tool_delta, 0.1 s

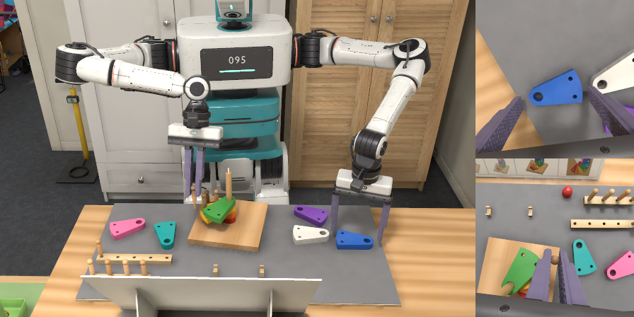R -121 712 981, -7 94 -34, -98 -1 18, 12. L 300 825 957, 0 100 0, -95 0 32, 108. Base. Camera 1681, -1 53 85, 100 1 0

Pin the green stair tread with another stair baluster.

R484474491500499500488 L500500500 B500500500
